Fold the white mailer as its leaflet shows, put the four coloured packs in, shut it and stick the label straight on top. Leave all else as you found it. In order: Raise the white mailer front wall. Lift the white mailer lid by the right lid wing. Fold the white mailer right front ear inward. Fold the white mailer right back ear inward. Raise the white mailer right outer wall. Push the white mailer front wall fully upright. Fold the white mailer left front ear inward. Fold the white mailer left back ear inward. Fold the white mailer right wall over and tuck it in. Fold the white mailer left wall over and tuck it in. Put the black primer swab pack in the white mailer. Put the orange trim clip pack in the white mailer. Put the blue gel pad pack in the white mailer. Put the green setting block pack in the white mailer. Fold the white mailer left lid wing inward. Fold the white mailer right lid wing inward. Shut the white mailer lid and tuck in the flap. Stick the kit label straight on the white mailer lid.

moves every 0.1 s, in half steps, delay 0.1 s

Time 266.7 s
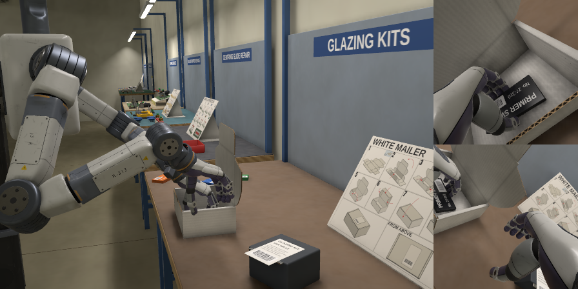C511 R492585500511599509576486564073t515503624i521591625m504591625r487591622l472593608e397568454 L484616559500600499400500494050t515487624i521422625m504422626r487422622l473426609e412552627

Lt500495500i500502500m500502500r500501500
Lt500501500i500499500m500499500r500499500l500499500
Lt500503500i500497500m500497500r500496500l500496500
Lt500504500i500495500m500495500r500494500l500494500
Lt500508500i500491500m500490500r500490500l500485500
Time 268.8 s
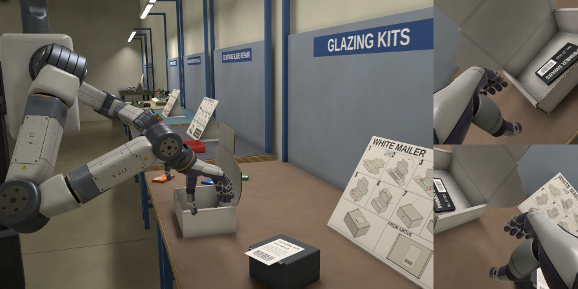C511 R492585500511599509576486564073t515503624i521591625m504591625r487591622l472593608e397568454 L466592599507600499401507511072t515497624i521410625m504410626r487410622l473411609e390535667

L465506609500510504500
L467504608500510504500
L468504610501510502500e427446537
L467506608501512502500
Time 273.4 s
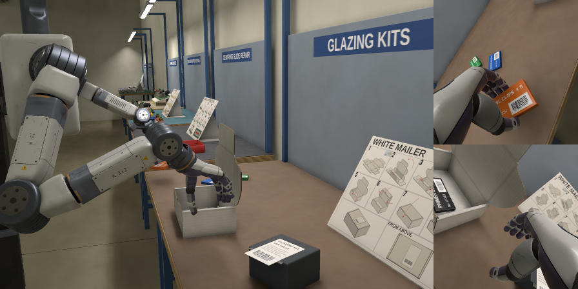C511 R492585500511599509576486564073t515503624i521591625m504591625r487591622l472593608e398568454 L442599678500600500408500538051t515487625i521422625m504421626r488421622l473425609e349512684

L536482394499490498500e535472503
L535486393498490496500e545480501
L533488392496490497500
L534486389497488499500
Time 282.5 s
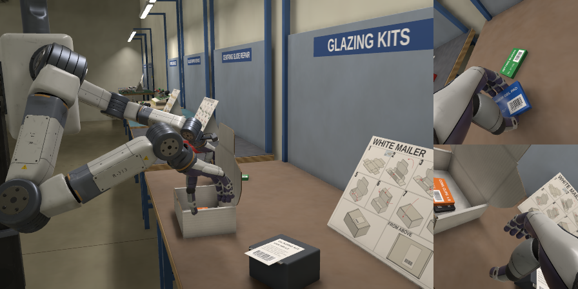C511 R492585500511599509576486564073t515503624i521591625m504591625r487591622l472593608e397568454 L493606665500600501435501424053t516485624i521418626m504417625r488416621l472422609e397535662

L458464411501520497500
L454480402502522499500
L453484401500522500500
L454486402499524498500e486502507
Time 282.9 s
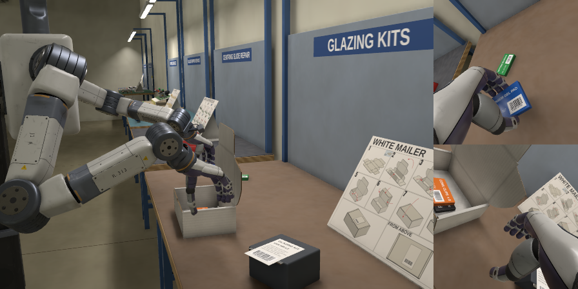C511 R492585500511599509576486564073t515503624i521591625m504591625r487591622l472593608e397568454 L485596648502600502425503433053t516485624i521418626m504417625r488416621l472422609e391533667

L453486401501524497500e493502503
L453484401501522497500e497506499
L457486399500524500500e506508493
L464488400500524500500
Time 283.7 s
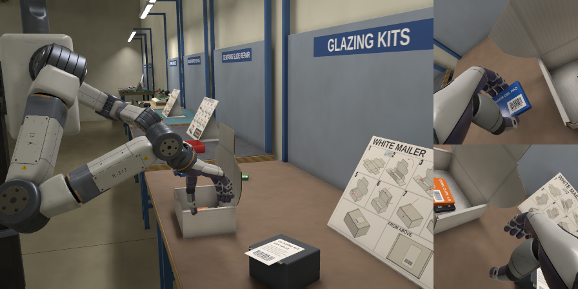C511 R492585500511599509576486564073t515503624i521591625m504591625r487591622l472593608e397568454 L468590605507600502407507463053t516485624i521418626m504417625r488416621l472422609e393537664

L516500393502524499500e557510447
L525502393499524498500e555512439
L528502396499522498500e553510435
L531502397501522497500e553506431
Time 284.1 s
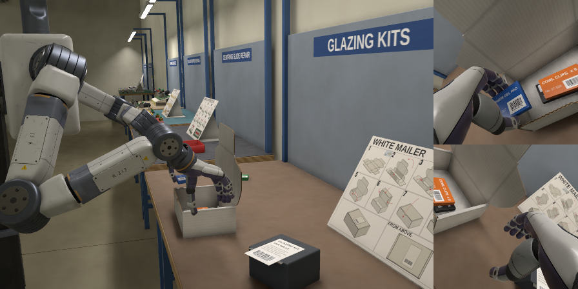C511 R492585500511599509576486564073t515503624i521591625m504591625r487591622l472593608e397568454 L471590582508600501402508480053t515485624i521418625m504417625r488416621l472422609e405540652

L532510403501522497500e547506431
L537534423500514504500e535512435
L539562446499508512500e524518438
L533572476499502512500e512518455
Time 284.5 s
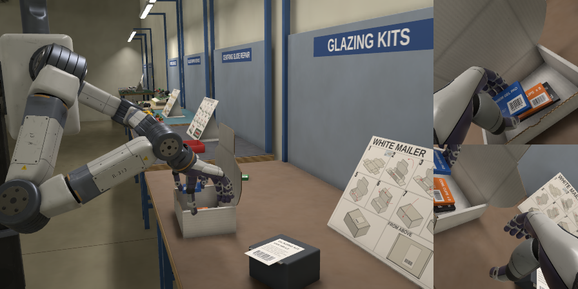C511 R492585500511599509576486564073t515503624i521591625m504591625r487591622l472593608e397568454 L478593562508600501401508494053t515485624i521418625m504417625r488416621l472422609e415541637

L522568496498498510500
L512552506
L503538505499498503500m500506499
hold
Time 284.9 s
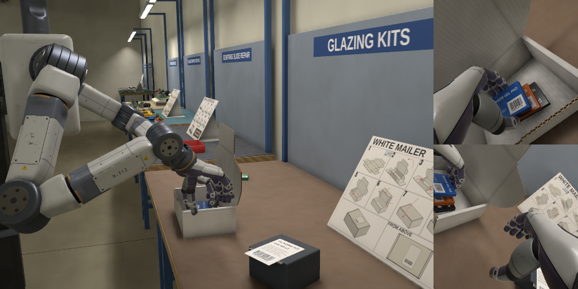C511 R492585500511599509576486564073t515503624i521591625m504591625r487591622l472593608e397568454 L483607559500600500400500494053t515485624i521418625m504417625r488416621l472422609e416545629

L500506500
hold
hold
Lt500488499i500507500m500504499
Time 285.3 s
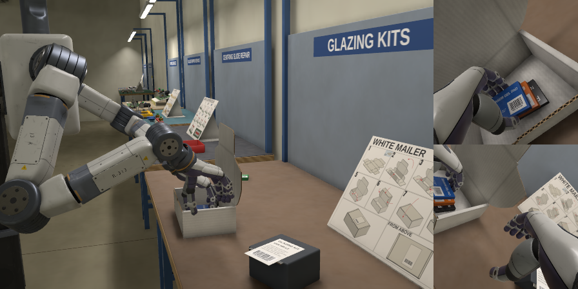C511 R492585500511599509576486564073t515503624i521591625m504591625r487591622l472593608e397568454 L483609559500600500400500494053t515485624i521418625m504417625r488416621l472422609e416546629

Lt500496500i500502500m500501500
Lt500501500i500499500m500499500r500499500l500499500
Lt500503500i500497500m500497500r500496500l500496500
Lt500504500i500495500m500495500r500494500l500494500
Lt500510500i500491500m500491500r500493500l501489500
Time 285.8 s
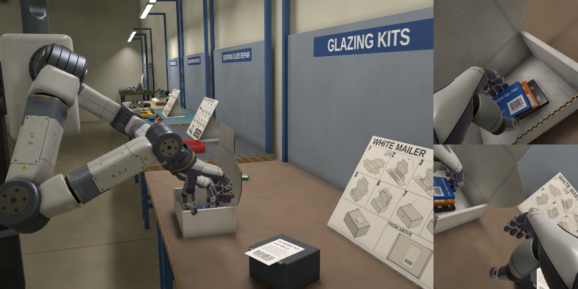C511 R492585500511599509576486564073t515503624i521591625m504591625r487591622l472593608e397568454 L483609559500600500400500494057t515488625i521416626m504416625r488415621l472421609e416546629

Lt500508500i500495500m500496501r500497500
Li500499500m500499500
L500494500l500498499
L497468499501502497500
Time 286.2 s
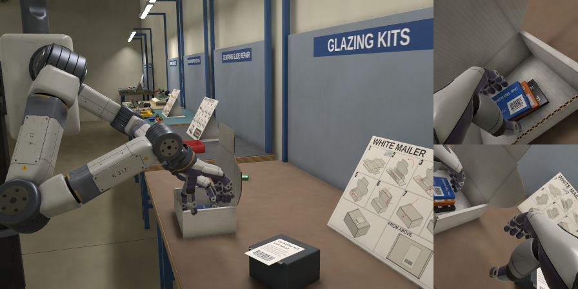C511 R492585500511599509576486564073t515503624i521591625m504591625r487591622l472593608e397568454 L483609559500600500400500494072t515496625i521409626m504410626r488409621l473410609e416546629

L491438500499502494500
L476418509501502488500e499472540
L462414527501502484500e491470555
L457436558501498488500e474474572
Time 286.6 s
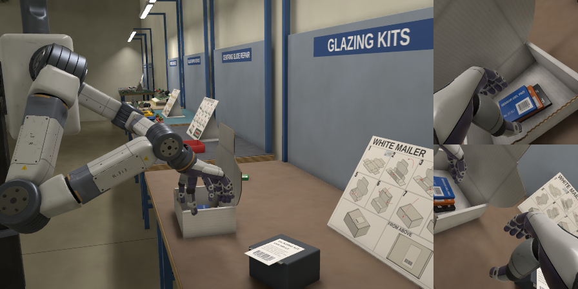C511 R492585500511599509576486564073t515503624i521591625m504591625r487591622l472593608e397568454 L481598560505600500400505495071t515497625i521411626m504410625r488410621l474412609e416543634

L459462586500494496500e457480582
L462478602500492500500e446482583
L464484606500490500500e439480582
L465484607500490500500e434476580
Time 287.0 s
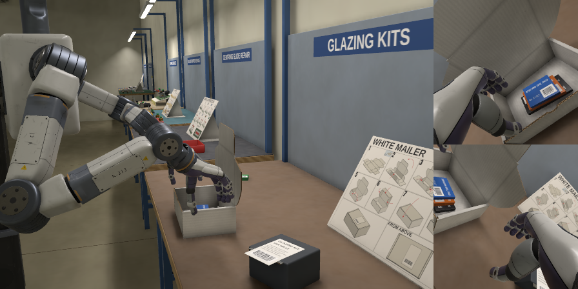C511 R492585500511599509576486564073t515503624i521591625m504591625r487591622l472593608e397568454 L472588576511599501401511492071t515497625i521411626m504410625r488410621l474412609e408538650

L465484605500490500500e430474573
L470482605501488502500e428472567
L474480605501486502500e429468560
L482478608500484500500e430466553
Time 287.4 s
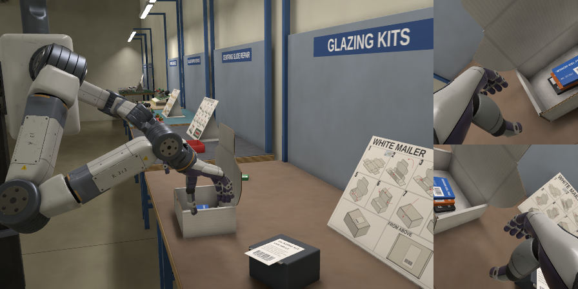C511 R492584500511599509576486564073t515503624i521591625m504591625r487591622l472593608e397568454 L465584598511599502402511484071t515497625i521411626m504410625r488410621l474412609e393533666

L491474608502482499500e435466546
L500472608502478499500e446468535
L507470608502476499500t500502500i500498500m500498500r500498500l499495498e454466529
L515466606501474497500e464468522
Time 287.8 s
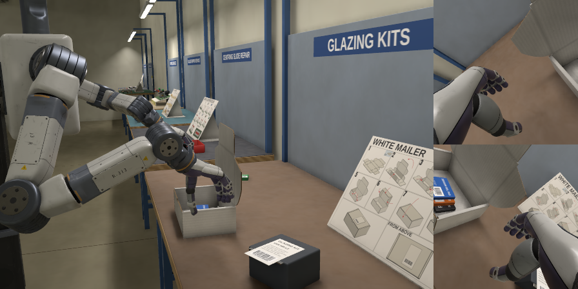C511 R492585500511599509576486564073t515503624i521591625m504591625r487591622l472593608e397568454 L463579621511599504405512471071t515497625i521411626m504410625r488410621l474412609e380526676

L519466602501472497500i500498500m500498500l499494498e473474517
L520468594501474497500e481478511
L516472581501478497500m500499500e486480509
L509484547502488499500
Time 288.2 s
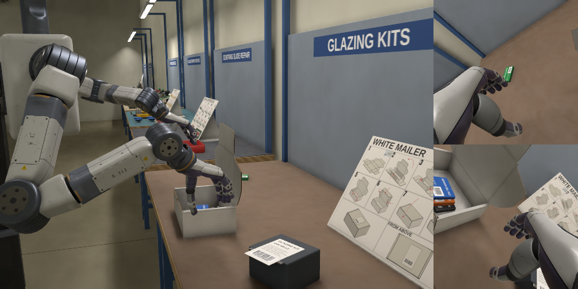C511 R492585500511599509576486564073t515503624i521591625m504591625r487591622l472593608e397568454 L467572643512599506413513453075t515498625i521409626m504408625r488408621l473407608e373520680

hold
hold
hold
L500500500
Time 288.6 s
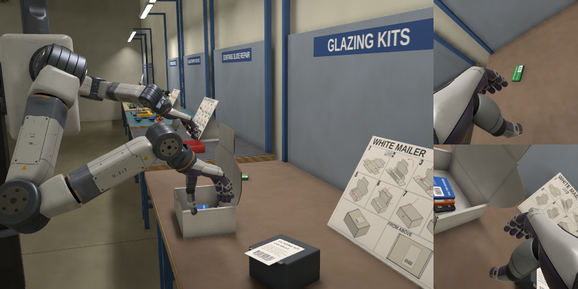C511 R492585500511599509576486564073t515503624i521591625m504591625r487591622l472593608e398568454 L468570649512599507415514449075t515498625i521408626m504408625r488408621l473406607e372518681

L497500504500498500500 B500500498
L494500505 B500501496
L492500506500498500500 B501501495
L490500507500496500500 B501501493
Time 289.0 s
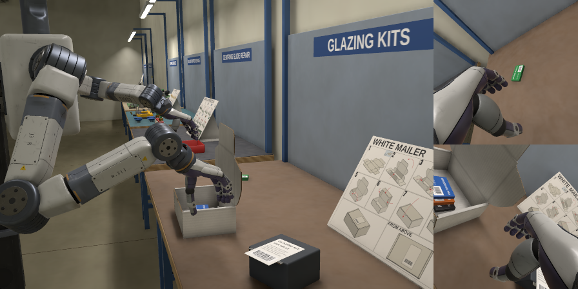C511 R491585499511599509576486563073t515503624i521591625m504591625r487591622l472593608e397568454 L468570649512599508416514448075t515498625i521408626m504408625r488408621l473406607e372518681

L489502510500496500500 B500502491
L485500510500496500500 B500502489
L481498511500496500500 B501502488
L480500514500494500500 B501503486
